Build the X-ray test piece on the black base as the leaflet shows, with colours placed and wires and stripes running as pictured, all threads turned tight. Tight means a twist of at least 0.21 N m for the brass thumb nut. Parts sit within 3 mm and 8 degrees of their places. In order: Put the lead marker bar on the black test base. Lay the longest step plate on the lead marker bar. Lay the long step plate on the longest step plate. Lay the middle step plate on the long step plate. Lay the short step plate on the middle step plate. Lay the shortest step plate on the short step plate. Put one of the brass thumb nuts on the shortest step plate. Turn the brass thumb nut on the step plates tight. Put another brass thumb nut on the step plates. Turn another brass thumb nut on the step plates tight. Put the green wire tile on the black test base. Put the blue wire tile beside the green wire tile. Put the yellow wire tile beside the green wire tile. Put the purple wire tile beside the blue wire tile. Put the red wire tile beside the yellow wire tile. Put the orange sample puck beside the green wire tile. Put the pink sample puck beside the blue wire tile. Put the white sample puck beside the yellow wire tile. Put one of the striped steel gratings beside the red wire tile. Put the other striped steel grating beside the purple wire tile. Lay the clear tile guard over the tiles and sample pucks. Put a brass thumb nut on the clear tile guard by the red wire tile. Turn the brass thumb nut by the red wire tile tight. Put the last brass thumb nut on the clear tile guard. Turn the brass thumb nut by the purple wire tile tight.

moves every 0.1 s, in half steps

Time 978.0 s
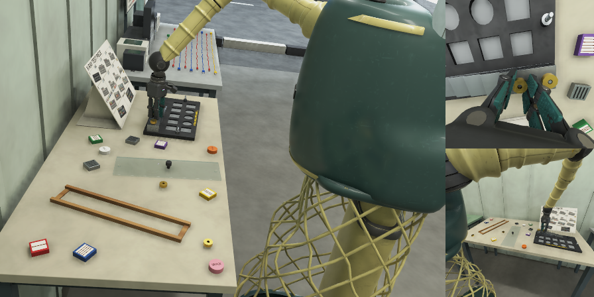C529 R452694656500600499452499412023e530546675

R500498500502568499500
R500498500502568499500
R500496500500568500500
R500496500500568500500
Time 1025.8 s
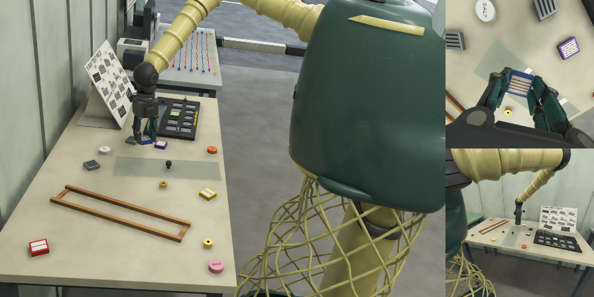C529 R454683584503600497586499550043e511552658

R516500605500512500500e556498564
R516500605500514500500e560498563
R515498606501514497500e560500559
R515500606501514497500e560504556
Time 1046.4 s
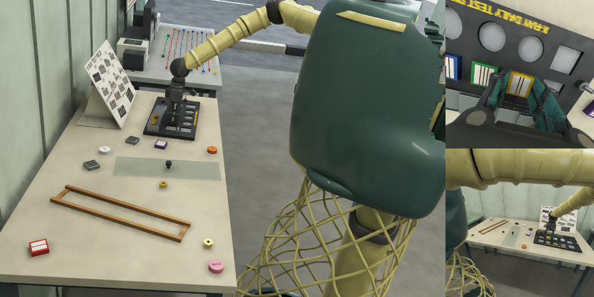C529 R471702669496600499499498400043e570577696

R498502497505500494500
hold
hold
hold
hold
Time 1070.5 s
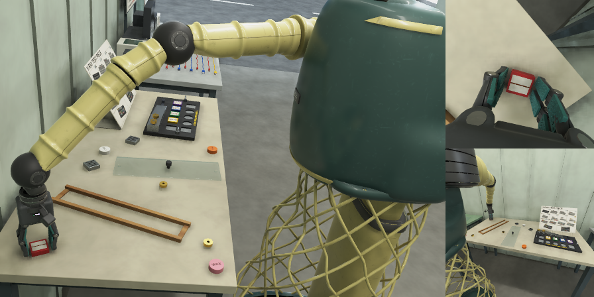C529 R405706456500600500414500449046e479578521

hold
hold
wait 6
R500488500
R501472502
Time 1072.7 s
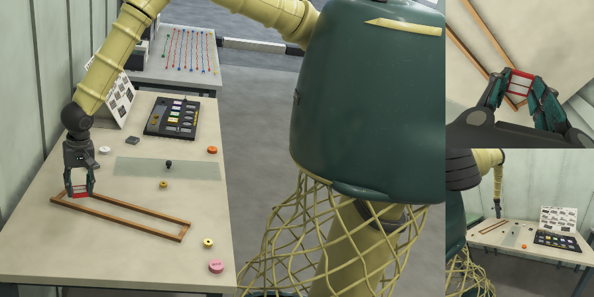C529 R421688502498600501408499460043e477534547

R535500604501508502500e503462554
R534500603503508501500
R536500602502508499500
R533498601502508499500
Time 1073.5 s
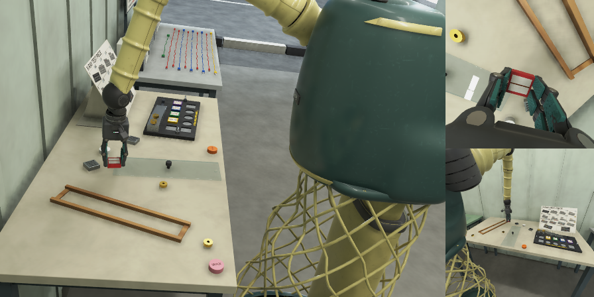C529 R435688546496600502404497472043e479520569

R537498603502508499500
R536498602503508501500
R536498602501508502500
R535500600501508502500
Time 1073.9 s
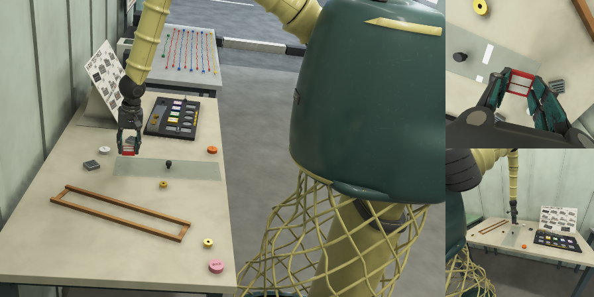C529 R442688566496600503403497477043e481516580

R534500603503508501500
R534500603503508501500e511492563
R536498602500508500500e513492571
R537498603500508500500e514494566
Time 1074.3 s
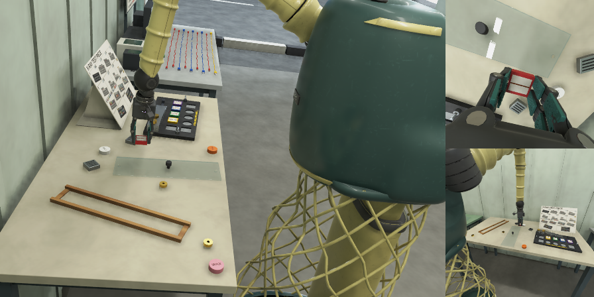C529 R450688591496600504401496483043e483514593

R534500603503508501500e515496565
R536502602503508501500e518498565
R535498600501508502500e521498570
R536498602501508502500
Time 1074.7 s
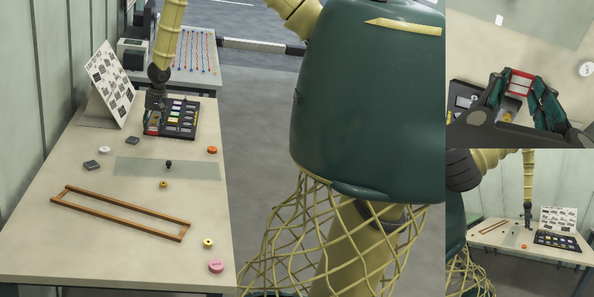C529 R457688614495600505401495489043e488513609

R536498602501508502500
R536500602501508502500
R535500600503508501500
R531500595503508501500
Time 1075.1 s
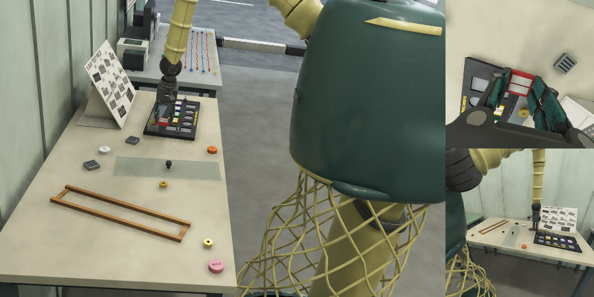C529 R465688636494600506400494495043e494513626

R528506583501506502500
R525516568501504502500
R517526546
R509530528502502499500
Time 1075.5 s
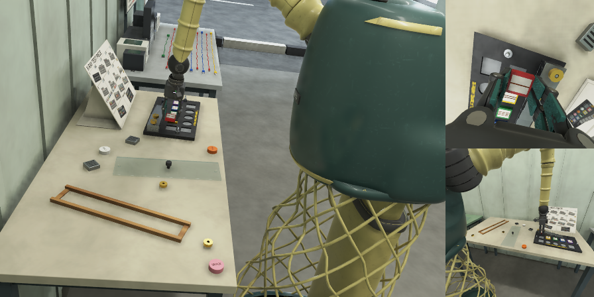C529 R470691651493600506400493498043e499517638

R505526511502502499500
R501518502
R502508499
hold
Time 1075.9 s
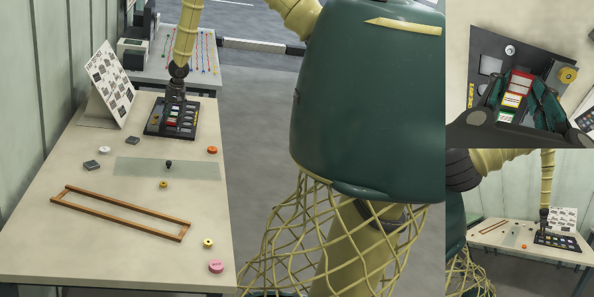C529 R471696653494600507400494499043e497521638

hold
R499498498
hold
hold
hold
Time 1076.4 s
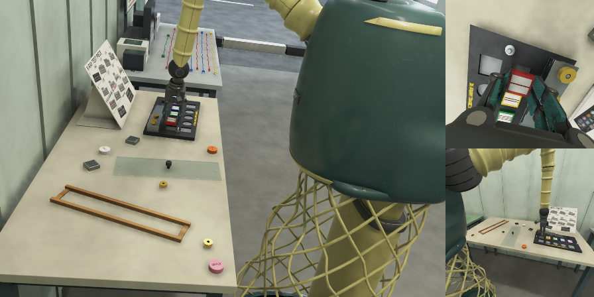C529 R470696653494600507400494499043e497521638

R501508497
R499516496
R499520496
R501520497
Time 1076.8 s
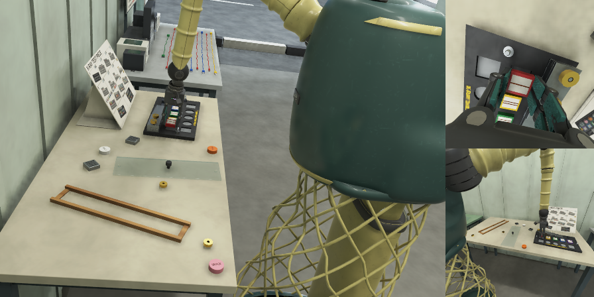C529 R470699652494600507400494499043e495524637

R502514499
R503508501
R503504498
R504502495
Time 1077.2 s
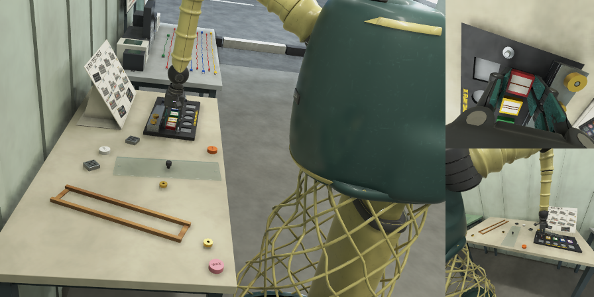C529 R470701652494600507400494499043e494526637

R502502496496502498500
R502504499494502495500
R499508503491500494500e543516573
R497508502491500494500e546518575
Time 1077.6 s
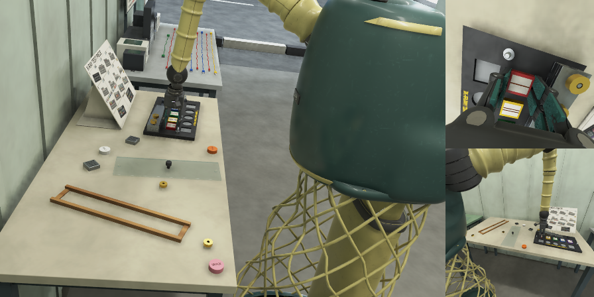C529 R471702652497600503400497500043e498528645

R498504501494500495500e532514551
hold
hold
R501500497500500500510
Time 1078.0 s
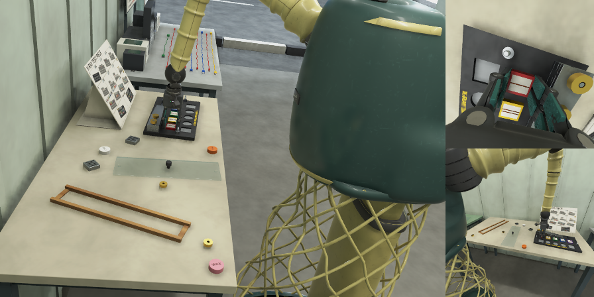C529 R470703652500600500400500500043e502529652

R503498501500500500509
R500500500
R499500498
hold
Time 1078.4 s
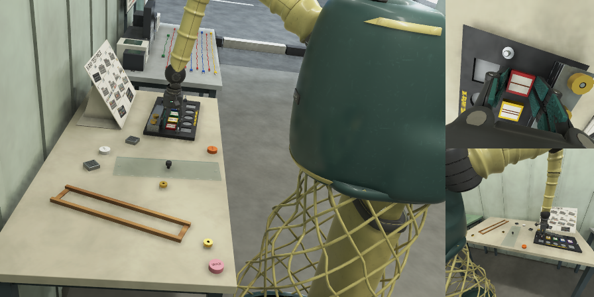C529 R470703653500600500400500500052e502529652

hold
hold
R502490499
R501480497
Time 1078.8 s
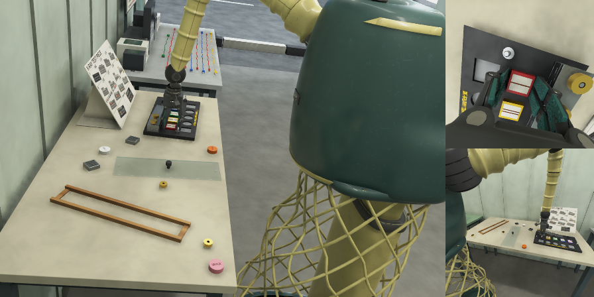C529 R470702653500600500400500500052e503529652

R499460498
R501446497
R501438497
R502442499e536454510
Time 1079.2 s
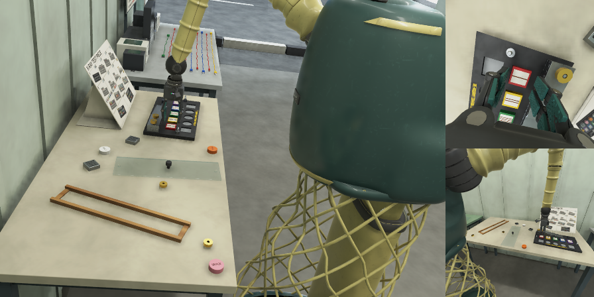C529 R470692652499600500400499500052e507520651

R500456500
R500474500
hold
R499496498
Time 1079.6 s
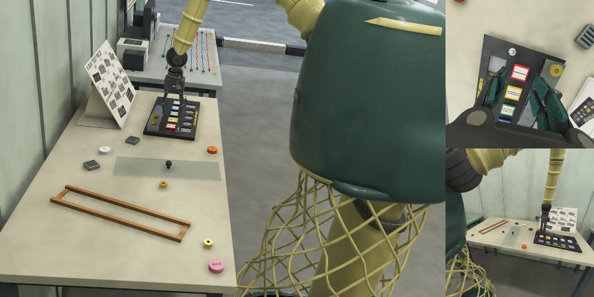C529 R470685653500600500400500500052e512515653

hold
hold
R503500501
B500500491
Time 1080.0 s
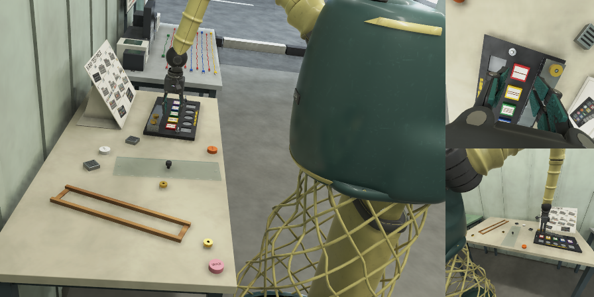C529 R470685653500600500400500500052e512515653

B500500475
R504498502 B500500457
B500500444
B500500437
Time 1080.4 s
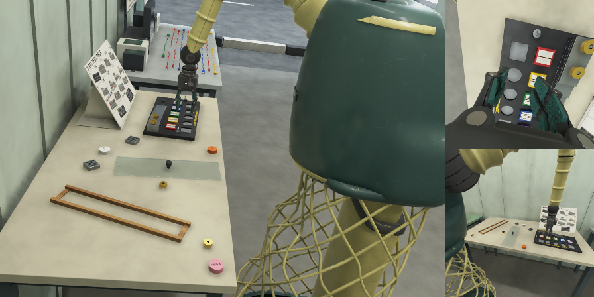C529 R483685666500600501400500509052e528515664

R503500501 B500500436
B500500441
B500500452
R498498497 B500500466
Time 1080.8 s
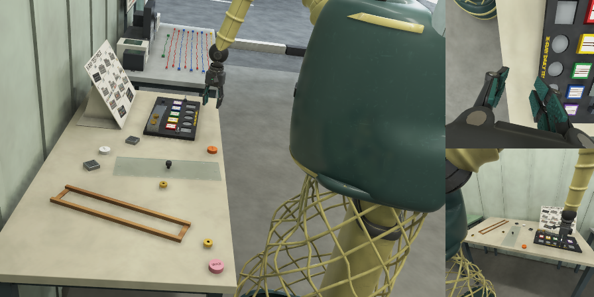C529 R515686690500600500404500528052e554515678

R495498496 B499500484
R494498495 B493500496
B479500501
B465500501
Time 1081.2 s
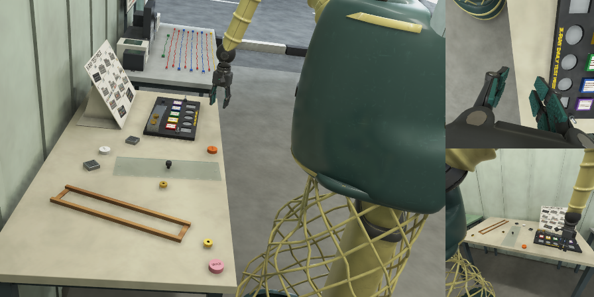C529 R522686691500600500405500531052e563515678

B453500501
B446500501
B444500501
B448500501
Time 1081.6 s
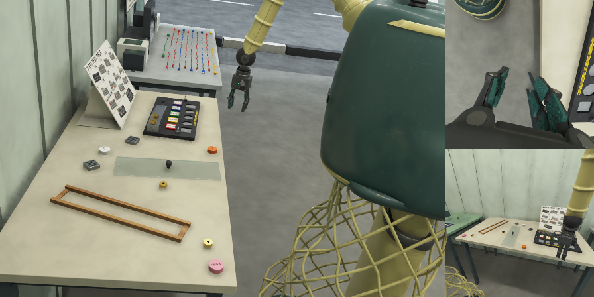C529 R545685685500600500405499531052e583515672

B457500501
B469500500
B484500500
hold
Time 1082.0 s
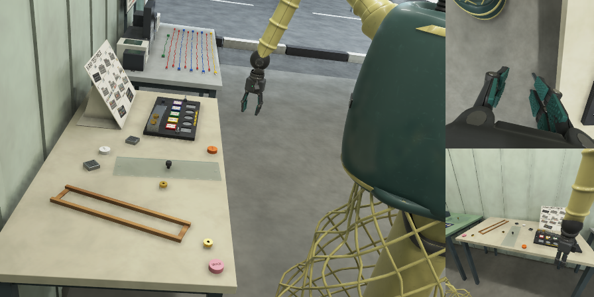C529 R558685681499600501405499531052e596515669

hold
R496502501
hold
hold
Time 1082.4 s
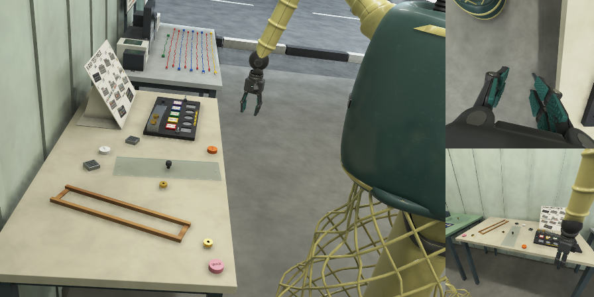C529 R557685681500600500405500531052e596515669

hold
hold
hold
hold
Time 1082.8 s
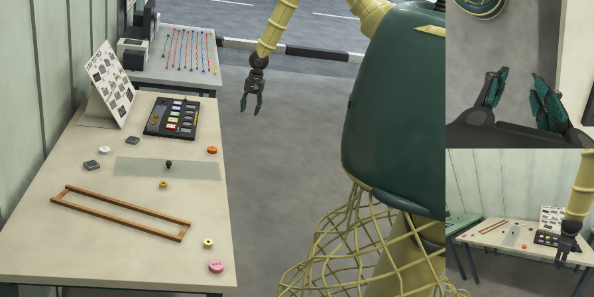C529 R556686681500600500405500531052e596515669

R496498491500494500500
R487500477500486500500
R476502461500474500500
R465502446500462500500
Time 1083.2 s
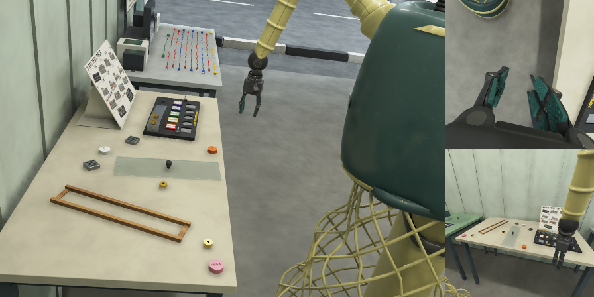C529 R554686677500600500402500520052e593515667

R459502433500452500500
R457504423500448500503e452502470
R455504420500446500500e454504468
R451504422500444500500e456504467
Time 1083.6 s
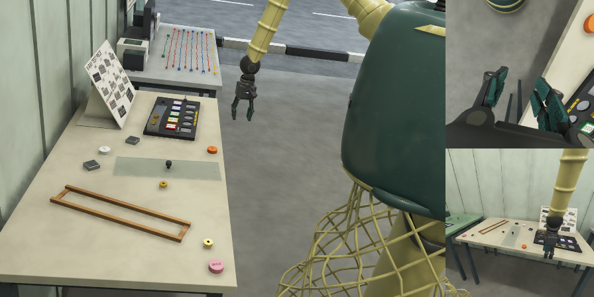C529 R545687661500600501402500483055e582515660

R452504424500444500500e457506469
R454504422498444501500
R453504421498446501500
R453504421500446500500
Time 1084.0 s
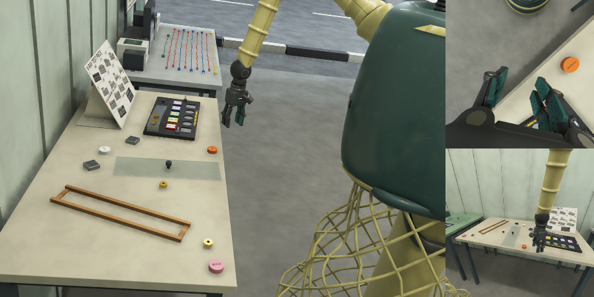C529 R535688645500600500417500444055e573517652

R451504422500444500500e466514475
R452504424498446501503
R455504427498448501500
R460506431500450500500
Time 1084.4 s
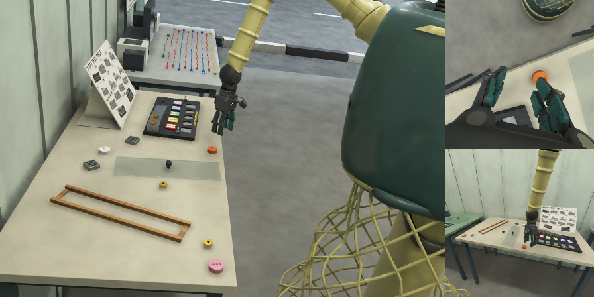C529 R524689628500600500447500415058e565520646

R466510443500460500500e477522487
R472512456498470501500
R486514476498482501500
R495512489
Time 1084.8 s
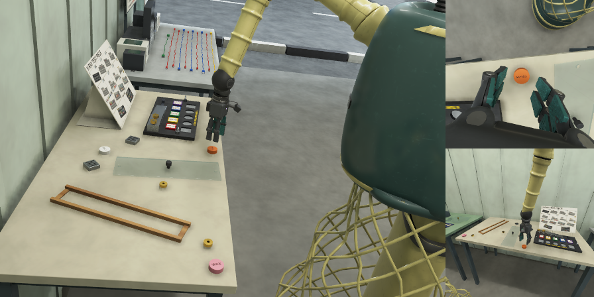C529 R519692619500600500468500405058e560524643

R499508496500498500500
hold
hold
hold
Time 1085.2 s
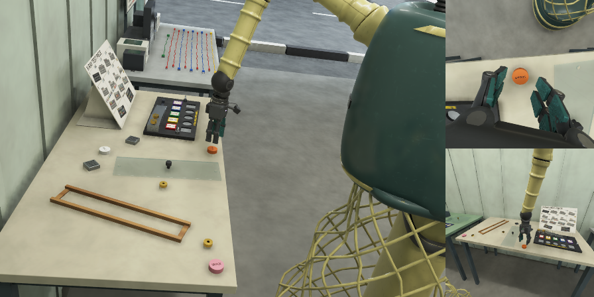C529 R518693618500600500469500405058e559525643

hold
R496516498
R495534496
R495546496
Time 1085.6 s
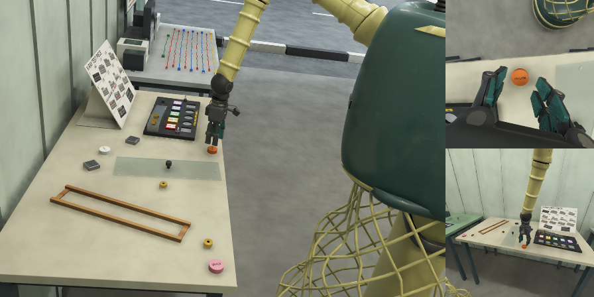C529 R518696618500600500469500405058e557527642

R498548497e473538489
R500538500e480532492
R501526502
R502512499
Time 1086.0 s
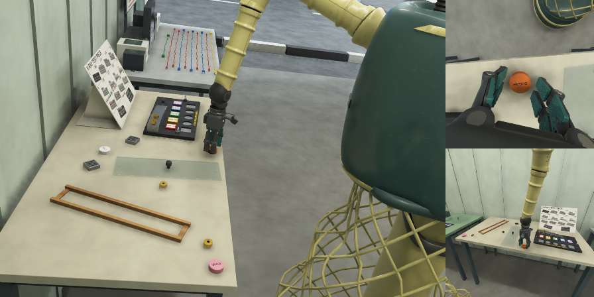C529 R518705618500600500469500405058e552534640

R501504497
hold
hold
R500500500500500500470
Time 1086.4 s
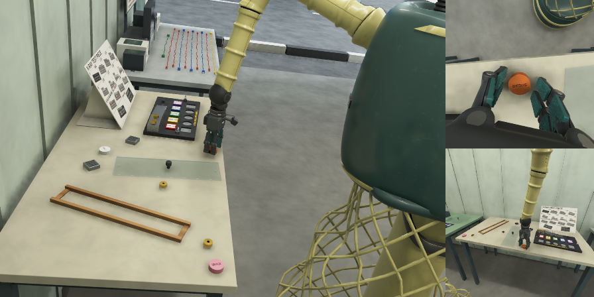C529 R518705618500600500469500405058e552534639

hold
hold
hold
hold
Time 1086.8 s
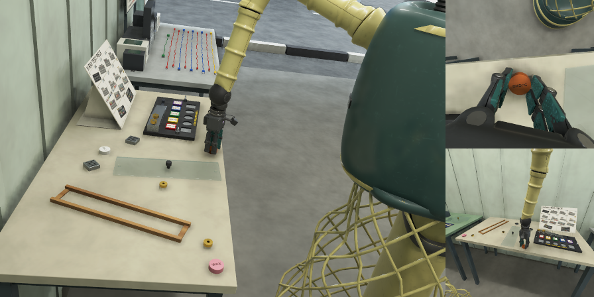C529 R518705618500600500469500405039e552535639

hold
R500486500
R499470503
R495454513
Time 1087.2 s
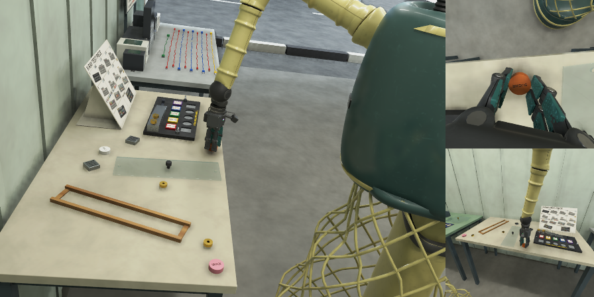C529 R517701618500600500469500405039e553532640

R489446527500502500500e547470543
R479450551501504502500e557480558
R469464572
R461480588501502504500
